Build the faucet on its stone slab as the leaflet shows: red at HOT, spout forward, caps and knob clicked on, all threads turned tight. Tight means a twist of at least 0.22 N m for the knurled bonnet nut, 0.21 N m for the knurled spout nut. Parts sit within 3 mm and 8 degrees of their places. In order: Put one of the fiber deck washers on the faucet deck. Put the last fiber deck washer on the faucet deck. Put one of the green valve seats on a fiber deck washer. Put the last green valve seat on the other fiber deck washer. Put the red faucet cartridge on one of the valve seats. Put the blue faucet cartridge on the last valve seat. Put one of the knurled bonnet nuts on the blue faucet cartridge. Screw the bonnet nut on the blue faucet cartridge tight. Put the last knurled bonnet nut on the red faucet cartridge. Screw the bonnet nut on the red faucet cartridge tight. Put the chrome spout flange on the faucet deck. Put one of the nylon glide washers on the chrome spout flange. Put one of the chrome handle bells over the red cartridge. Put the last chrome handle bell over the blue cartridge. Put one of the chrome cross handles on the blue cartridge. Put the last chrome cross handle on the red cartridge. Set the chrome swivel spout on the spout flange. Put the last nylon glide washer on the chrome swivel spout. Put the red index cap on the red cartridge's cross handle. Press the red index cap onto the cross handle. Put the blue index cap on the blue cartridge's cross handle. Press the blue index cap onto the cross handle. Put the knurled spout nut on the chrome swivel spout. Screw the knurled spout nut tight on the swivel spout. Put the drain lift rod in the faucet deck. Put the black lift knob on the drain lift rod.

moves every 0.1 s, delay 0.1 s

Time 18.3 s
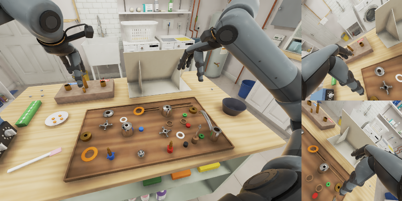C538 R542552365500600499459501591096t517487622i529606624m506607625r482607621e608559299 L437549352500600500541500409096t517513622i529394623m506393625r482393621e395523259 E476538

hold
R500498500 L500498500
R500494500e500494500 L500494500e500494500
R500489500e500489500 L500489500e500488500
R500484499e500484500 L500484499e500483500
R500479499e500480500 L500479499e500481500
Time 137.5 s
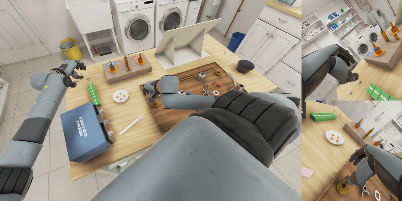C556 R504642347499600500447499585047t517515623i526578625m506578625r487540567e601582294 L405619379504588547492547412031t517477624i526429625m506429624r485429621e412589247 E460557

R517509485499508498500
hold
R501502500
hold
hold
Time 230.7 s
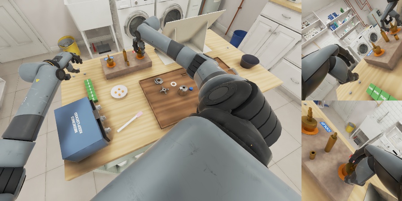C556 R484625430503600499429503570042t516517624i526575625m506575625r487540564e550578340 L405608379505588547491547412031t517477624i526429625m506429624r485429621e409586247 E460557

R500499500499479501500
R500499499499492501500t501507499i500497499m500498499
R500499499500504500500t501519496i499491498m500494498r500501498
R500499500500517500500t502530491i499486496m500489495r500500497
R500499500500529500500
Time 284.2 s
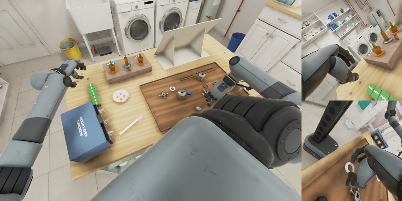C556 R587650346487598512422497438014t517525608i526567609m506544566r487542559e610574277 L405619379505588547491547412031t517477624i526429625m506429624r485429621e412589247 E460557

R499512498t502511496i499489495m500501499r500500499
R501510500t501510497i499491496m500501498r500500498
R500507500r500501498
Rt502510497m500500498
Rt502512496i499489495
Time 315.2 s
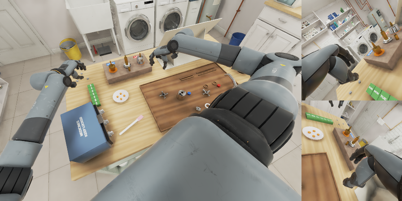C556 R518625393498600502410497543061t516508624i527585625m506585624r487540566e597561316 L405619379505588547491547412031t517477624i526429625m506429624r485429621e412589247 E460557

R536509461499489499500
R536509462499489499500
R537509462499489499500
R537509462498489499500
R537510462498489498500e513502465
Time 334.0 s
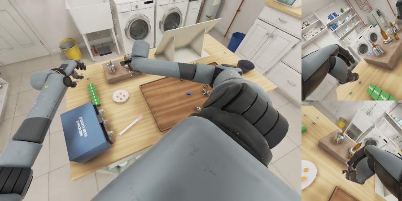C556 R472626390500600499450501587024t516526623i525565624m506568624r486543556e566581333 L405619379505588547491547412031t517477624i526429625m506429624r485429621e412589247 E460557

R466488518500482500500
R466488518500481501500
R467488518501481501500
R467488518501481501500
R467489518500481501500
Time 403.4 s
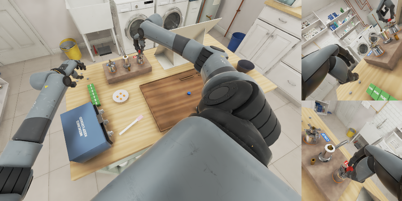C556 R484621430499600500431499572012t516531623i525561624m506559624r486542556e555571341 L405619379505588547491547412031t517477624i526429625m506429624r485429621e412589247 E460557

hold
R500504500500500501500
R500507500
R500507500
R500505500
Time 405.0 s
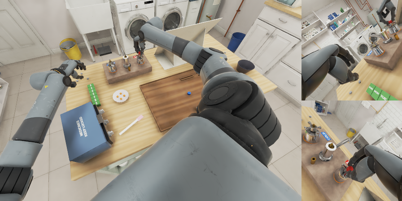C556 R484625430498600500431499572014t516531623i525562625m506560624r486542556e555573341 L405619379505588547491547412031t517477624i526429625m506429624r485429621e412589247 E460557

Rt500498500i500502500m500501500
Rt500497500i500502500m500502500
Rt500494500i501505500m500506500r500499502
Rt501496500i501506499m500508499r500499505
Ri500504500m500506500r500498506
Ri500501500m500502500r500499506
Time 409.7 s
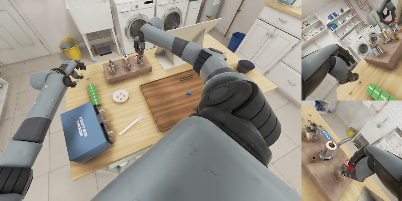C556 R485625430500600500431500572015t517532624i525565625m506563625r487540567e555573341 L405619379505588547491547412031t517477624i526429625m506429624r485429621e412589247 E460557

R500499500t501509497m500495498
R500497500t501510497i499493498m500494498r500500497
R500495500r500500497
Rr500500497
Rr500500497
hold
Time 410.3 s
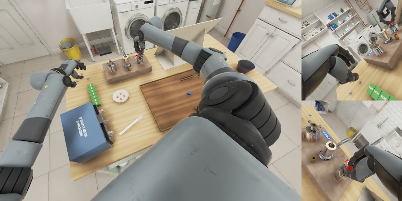C556 R485625430500600500431500572013t517533623i525563625m506561625r487540561e555573340 L405619379505588547491547412031t517477624i526429625m506429624r485429621e412589247 E460557

Rr500501497
hold
R500498499
R500499499t501507498i500495498m500496498
R501499499t500503500i500498500m500499500
Rt500499500i500501500m500501500r500500501
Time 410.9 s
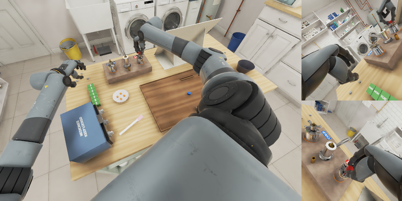C556 R484625430500600500431500572014t517532623i525564625m506561625r487541558e555573341 L405619379505588547491547412031t517477624i526429625m506429624r485429621e412589247 E460557

Rt500499500i500501500m500502500
Rt500498500i500502500m500502500
Rt500498500i500502500m500502500
Rt500495500i500505500m500505500r500499501
Rt500495500r500499504
Ri500502500r500499506
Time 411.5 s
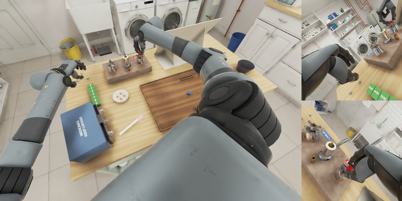C556 R485625430500600500431500573023t517528624i525568625m506566625r487541559e555573341 L405619379505588547491547412031t517477624i526429625m506429624r485429621e412589247 E460557

Rt500498500r500500506
Ri500499500
hold
R500498500r500500501
R500485500
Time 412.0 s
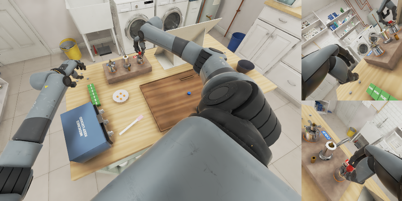C556 R485625430500600500431500573027t517526624i526569625m506568625r487540566e555573341 L405619379505588547491547412031t517477624i526429625m506429624r485429621e412589247 E460557

R501472498500499500500t500498500i500501500m500502500
R511475489500496500500e521487498
R524486480500493500500e535488492
R534501473500491500500e544490485
R538511469500489500500e545491481
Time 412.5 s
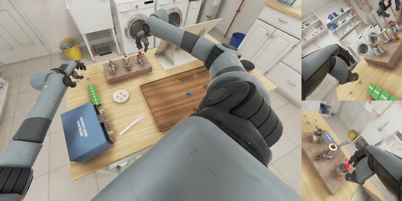C556 R491615424500600501426499568030t517524624i526570625m506570625r487540566e564568340 L405619379505588547491547412031t517477624i526429625m506429624r485429621e412589247 E460557

R540517468499488500500
R539517468499489500500
R538517467499489500500
R539517467499488500500
R540517467499488500500
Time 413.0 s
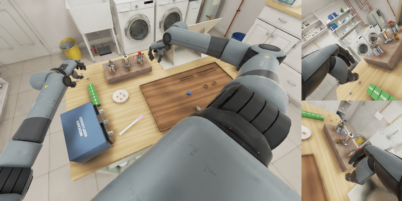C556 R512624407499600501414499551030t517524624i526570625m506570625r487540566e586561328 L405619379505588547491547412031t517477624i526429625m506429624r485429621e412589247 E460557

R539517468500489500500
R539517468500489499500
R540518468499488499500
R540517468499488500500
R540517468499489500500e518506471
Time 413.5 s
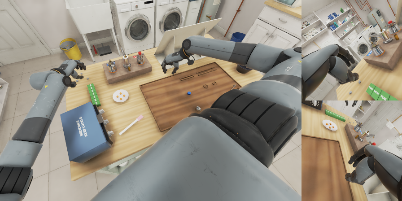C556 R533633390500600501405500531030t517524624i526570625m506570625r487540566e600555314 L405619379505588547491547412031t517477624i526429625m506429624r485429621e412589247 E460557

R540517468499489500500e516506471
R540517468499489500500e514508471
R540517469499489499500e512509472
R539516470500489499500e510507474
R532514474500491500500e507505479
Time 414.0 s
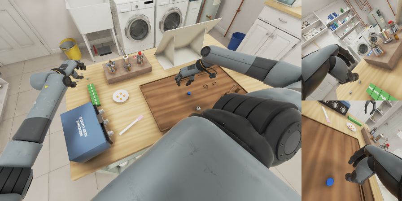C556 R556642371500600501400499509030t517524624i526570625m506570625r487540566e609560295 L405619379505588547491547412031t517477624i526429625m506429624r485429621e412589247 E460557

R524511480499493500500
R514506489499496499500
R505502497
hold
R500500500500500500500
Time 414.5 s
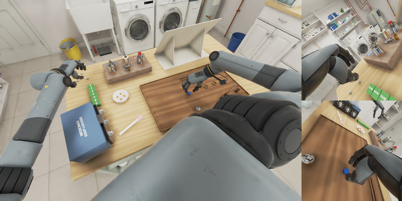C556 R563645365500600500400500502030t517524624i526570625m506570625r487540566e610561291 L405619379505588547491547412031t517477624i526429625m506429624r485429621e412589247 E460557

hold
R500501499
R501507499
R501513500
R500514500
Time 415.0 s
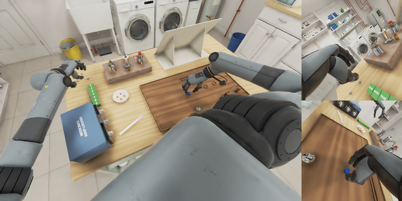C556 R563647365500600500400500502030t517524624i526570625m506570625r487540566e610562291 L405619379505588547491547412031t517477624i526429625m506429624r485429621e412589247 E460557

R500513500
R500507500
hold
Rt500505500i499493500m500494500
hold
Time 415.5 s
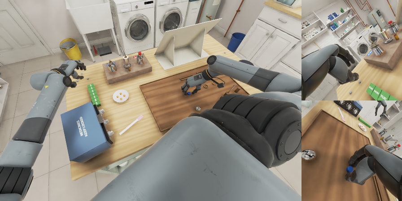C556 R563651365500600500400500502030t517523624i526569625m506569625r487540566e609565292 L405619379505588547491547412031t517477624i526429625m506429624r485429621e412589247 E460557

Rt500506500i499492500m500494500
Rt500505500i499492499m500494500
Rt500504500i499491499m500494500
Rt500504500m500494500
Rt501504499i500497499m500498499
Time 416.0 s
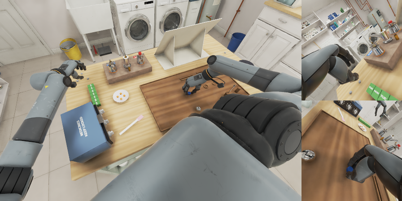C556 R563651365500600500400500502015t517529624i525561626m506560625r487540566e609565292 L405619379505588547491547412031t517477624i526429625m506429624r485429621e412589247 E460557

Rt501511496i500494497m500496497r500500498
Rt502518494i499491496m500494496r500500497
Rt502518494m500493496
Ri499491497m500493497r500500497
R500502499r500500497
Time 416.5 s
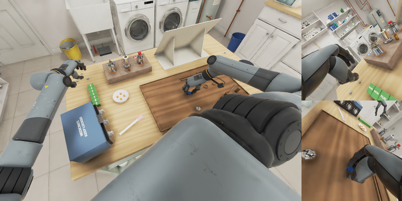C556 R563651365500600500400500502012t517531623i525560624m506559624r487540563e609565292 L405619379505588547491547412031t517477624i526429625m506429624r485429621e412589247 E460557

hold
Rr500500497
hold
R500497500
R500488500r500501498
R491480503500501500500e502489502
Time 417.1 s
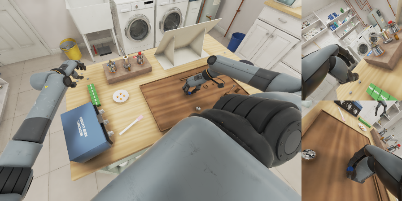C556 R563650365500600500400500502012t517531623i525560625m506560624r487540559e609564291 L405619379505588547491547412031t517477624i526429625m506429624r485429621e412589247 E460557

R476478507500503500500e500487509
R462480512500504500500r500501499e496490517
R454484515500505500500e493491522
R451487517500506500500e490492526
R451488517500506501500e487492529
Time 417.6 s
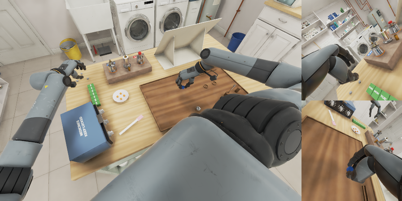C556 R546640371500600500400500509012t517531623i525560625m506560624r487542557e607558301 L405619379505588547491547412031t517477624i526429625m506429624r485429621e412589247 E460557

R450487516500506501500
R451487516501506500500
R451488517501506500500
R450488517501506501500
R450487518501506501500
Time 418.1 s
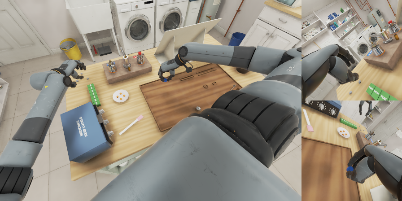C556 R520634381501600500402501520012t517531623i525560625m506560624r487542557e597554318 L405619379504588547491547412031t517477624i526429625m506429624r485429621e412589247 E460557

R451488518500506501500
R451488517500506501500
R451488517501506501500
R450487517501506500500
R450488517501505500500
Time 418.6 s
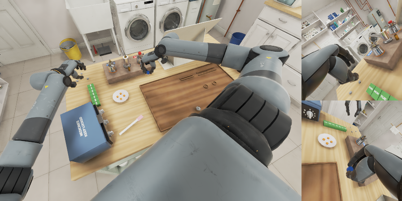C556 R493627390500600500405500531012t517531623i525560625m506560624r487542557e582565330 L405619379504588547491547412031t517477624i526429625m506429624r485429621e412589247 E460557

R450488517501505501500
R450488517501506501500
R450488518501506500500
R450488517501506500500
R450488517501506500500
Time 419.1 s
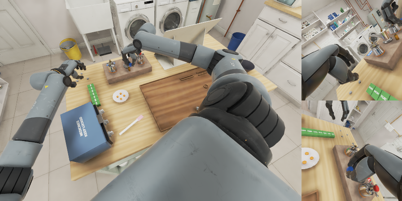C556 R469621399500600500408500540012t517531623i525560625m506560624r487542557e564572338 L405619379504588547491547412031t517477624i526429625m506429624r485429621e412589247 E460557

R450488517501506500500
R450490516500506501500
R452495516500505501500
R464504512501504500500
R482516505
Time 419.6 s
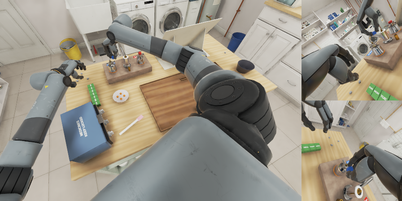C556 R442616409500600500413500549012t517531623i525560625m506560624r487542557e535572343 L405619379505588547491547412031t517477624i526429625m506429624r485429621e412589247 E460557

R496518501
R501510500
hold
R500501499
hold
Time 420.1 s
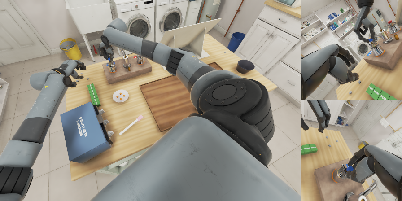C556 R438621410500600501414499551012t517531623i525560625m506560624r487542557e529574342 L405619379504588547491547412031t517477624i526429625m506429624r485429621e412589247 E460557

hold
R500494500
R501487500
R501488500
R500495499
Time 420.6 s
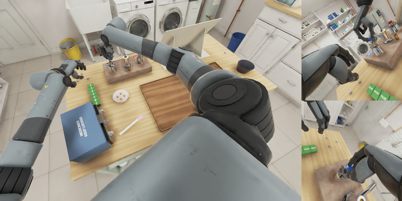C556 R438618410500600501414499551012t517531623i525560625m506560624r487542557e529573343 L405619379505588547491547412031t517477624i526429625m506429624r485429621e412589247 E460557

R499505500
R500513500
R500512500
hold
hold
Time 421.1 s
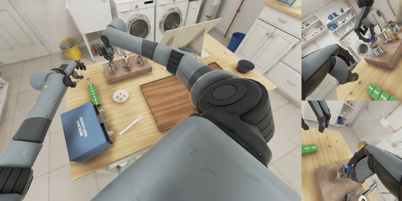C556 R438622410500600501414499551012t517531623i525560625m506560624r487542557e529574342 L405619379505588547491547412031t517477624i526429625m506429624r485429621e412589247 E460557

hold
R500493499
R500487500
R500488500
hold
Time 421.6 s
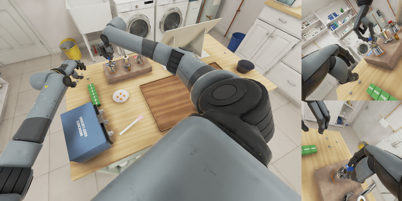C556 R438619410500600501414499551012t517531623i525560625m506560624r487542557e529573343 L405619379505588547491547412031t517477624i526429625m506429624r485429621e412589247 E460557

R500506500
R500514500
R500512500
hold
hold
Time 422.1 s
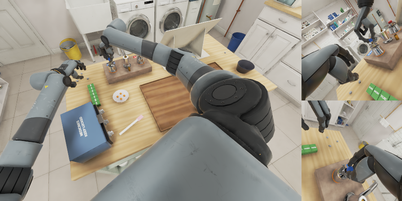C556 R438621410500600501414499551012t517531623i525560625m506560624r487542557e529574342 L405619379505588547491547412031t517477624i526429625m506429624r485429621e412589247 E460557

hold
R499503500
R499507500
R499507500501500501500
R499505500
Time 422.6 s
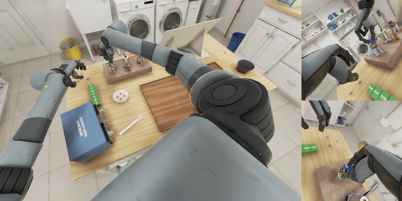C556 R437623410500600501414499551012t517531623i525560625m506560624r487542557e528574342 L405619379505588547491547412031t517477624i526429625m506429624r485429621e412589247 E460557

R500502500
hold
hold
hold
R500501500t502525490i499486495m500489495r500501500
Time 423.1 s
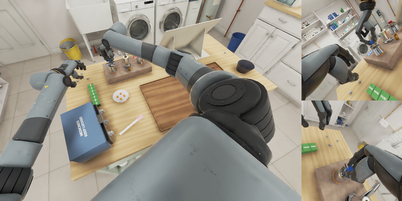C556 R437624410499600502414498551012t517531623i525560625m506560624r487542557e528575342 L405619379505588547491547412031t517477624i526429625m506429624r485429621e412589247 E460557

R500502500500500501500t502522492i499488496m500491496
Rt501507498i500496499m500497499r500500499
Rt501499500i500501500m500501500r500499500
Rt501498500i500502500m500501500
Rt500498500i500502500m500502500
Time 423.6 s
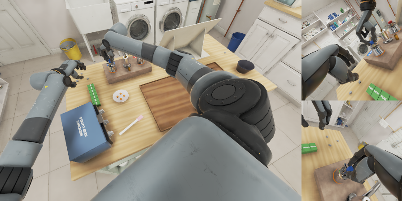C556 R437625410498600502414497551016t517529623i525561625m506561624r487542557e529576341 L405619379505588547491547412031t517477624i526429625m506429624r485429621e412589247 E460557

Rt500498500i500502500m500502500
Rt500495500i501506500m500507500r500500502
Rr500499505
R500500500r500498506
Rt500500501i500502500r500499506
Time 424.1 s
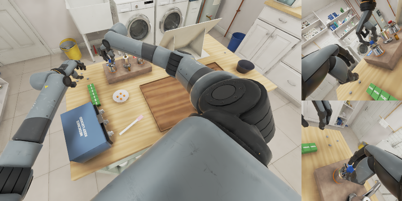C556 R437625410498600502414498551026t517525623i525567625m506567624r487541560e529576341 L405619379505588547491547412031t517477624i526429625m506429624r485429621e412589247 E460557

Rr500500505
hold
R500499500t500503500i500497500m500497500r500500502
R501495500t500506500i499494500m500495500
R503491500499500499500
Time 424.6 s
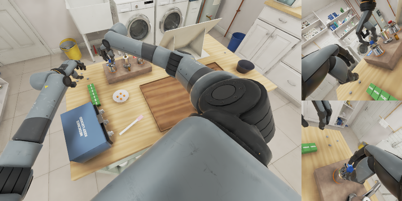C556 R437625410498600502414498551025t517526624i525567625m506567624r487540566e528576341 L405619379505588547491547412031t517477624i526429625m506429624r485429621e412589247 E460557

R503488501t500505500i499494500m500495500
R503489501499500499500t500505500i499494500m500495500
R502493500499500499500t500505500i499494500m500495500
R501499500t500505500i499494500m500495500
R500505500t500505500i499494500m500495500
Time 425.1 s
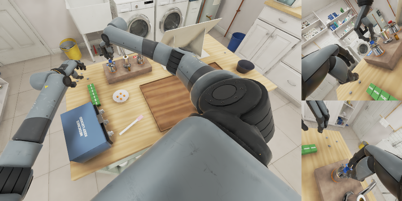C556 R438620411500600500414500551006t517535624i524557625m506559625r487540567e529573342 L405619379505588547491547412031t517477624i526429625m506429624r485429621e412589247 E460557

R500511500t500505500i499494500m500495500
R500513500t500505500m500495500e499501500
R501514499t500503499i500496499m500499500
R502514499t502516494i499492496m500493497r500500498
Rt504527488i499487494m500488494r500500497
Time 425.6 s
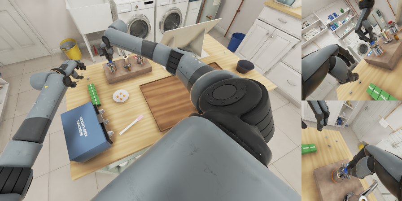C556 R438622412499600501414498551000t516539624i524551625m506553624r487540567e528573343 L405619379505588547491547412031t517477624i526429625m506429624r485429621e412589248 E460557

Rt505531484i499483491m500486492
Ri498481492r500500497
Rr500500497
Rm500491495
R501512500t505527487i499484493m500492496r500500497
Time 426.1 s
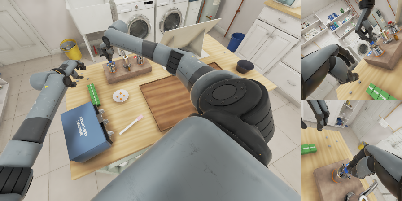C556 R438622411498600501414498551000t516542623i524550625m506548622r487540561e528574343 L405619380504588547491547412031t517477624i526429625m506429624r485429621e411589248 E460557

R500504499t504522490i499487494m500495497
R500496498t504519492i499489495m500496497r500500498
R499495498t503511495i500498499m500501499r500500501
Rt501494500i501508501m500512502r500500505
Rt501483501i502517500m500518502r500500507
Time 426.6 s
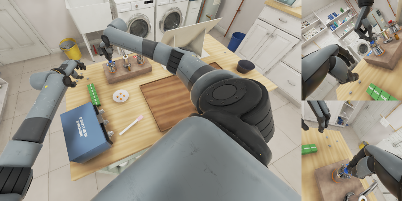C556 R438621410500600500414500551000t516543622i524552625m506550622r487540560e529573342 L405619379505588547491547412031t517477624i526429625m506429624r485429621e412589247 E460557

Rt500482501i501515500m500516502
Rt500486501i501513500m500511501r500500503
R500500500i501505499
hold
hold
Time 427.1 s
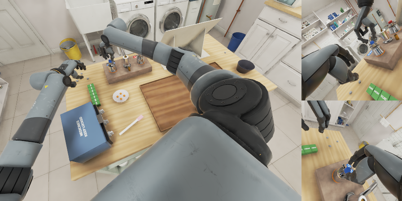C556 R438621410500600500414500551028t517525623i525569625m506569625r487540566e529573342 L405619379505588547491547412031t517477624i526429625m506429624r485429621e412589247 E460557

hold
R500501500
R500507500
R500512500
R500510500
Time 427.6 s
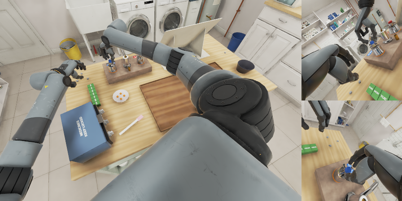C556 R438623410500600500414500551029t517524623i526569624m506569625r487540567e529573342 L405619379505588547491547412031t517477624i526429625m506429624r485429621e412589247 E460557

hold
hold
Rt500503500i500499500m500497500
Rt500505500i500497500m500495500
Rt500505500m500495500
Rt500504500i500497500m500495500
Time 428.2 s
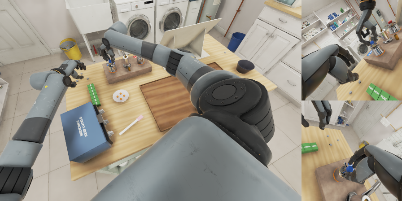C556 R438624410500600500414500551021t517528623i525567624m506565625r487540567e528574342 L405619379505588547491547412031t517477624i526429625m506429624r485429621e412589247 E460557

Rt500504500i500497500m500495500
Rt500504500i500497500m500495500
Rt500504500i500496500m500500499
Rt501500500i500501500m500498499
Rt501504499i500499500m500497499r500500499
Rt501506498i500498499m500495499r500500497
